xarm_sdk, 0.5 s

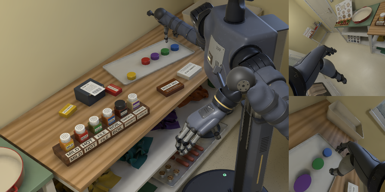R 46 -749 115, 0 0 -100, -86 -51 -1, 67, tips 15 5 124, 24 87 125, 7 88 125, -10 40 66, -22 39 59. L 373 440 463, 0 0 -100, -100 0 0, 96, tips 15 12 123, 21 -106 124, 4 -106 125, -13 -107 122, -28 -104 102. Base. Camera 692 1162 1238, -18 -77 -61, -96 28 -6
right.set_servo_cartesian([45.6, -749.4, 114.9, -179.6, 0.1, -59.1])
right.set_gripper_position(595)
right.move_thumb(14.6, 5.3, 123.9)
right.move_index(24.1, 87.4, 125.2)
right.move_middle(6.7, 87.7, 125.2)
right.move_ring(-9.9, 40.4, 66.0)
right.move_little(-21.6, 39.1, 59.2)
left.set_servo_cartesian([373.4, 440.2, 463.5, -179.9, -0.1, -90.1])
left.set_gripper_position(850)
left.move_thumb(15.0, 12.0, 123.1)
left.move_index(21.1, -105.7, 124.2)
left.move_middle(4.0, -106.2, 125.3)
left.move_ring(-12.5, -106.9, 121.5)
left.move_little(-28.1, -104.4, 102.2)
base.move(0.0, 0.0, 0.0)

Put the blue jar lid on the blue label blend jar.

right.set_servo_cartesian([10.8, -790.9, 51.5, -179.9, 0.2, -68.3])
right.set_gripper_position(598)
right.move_thumb(14.2, 4.9, 124.0)
right.move_index(24.5, 86.8, 125.2)
right.move_middle(6.7, 87.6, 125.3)
right.move_ring(-9.9, 39.8, 65.4)
right.move_little(-21.1, 38.9, 58.6)
left.set_servo_cartesian([373.4, 440.1, 463.1, -180.0, -0.1, -90.1])
